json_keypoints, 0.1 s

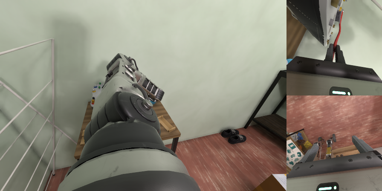R 379 -271 262, 0 0 -100, 0 -100 0, 110. L 103 780 186, -64 76 -8, -16 -3 99, 9. Base. Head 80 32. Camera 56 88 547, 15 83 -53, 98 -18 0
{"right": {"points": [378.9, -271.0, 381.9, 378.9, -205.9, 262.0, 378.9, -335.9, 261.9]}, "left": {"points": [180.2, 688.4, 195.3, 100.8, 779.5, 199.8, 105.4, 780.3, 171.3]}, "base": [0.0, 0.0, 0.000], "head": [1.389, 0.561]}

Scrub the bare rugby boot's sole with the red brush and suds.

{"right": {"points": [378.7, -270.7, 382.1, 378.7, -205.6, 262.1, 378.7, -335.6, 262.1]}, "left": {"points": [216.8, 694.8, 194.3, 138.1, 786.0, 193.5, 141.5, 786.6, 173.8]}}
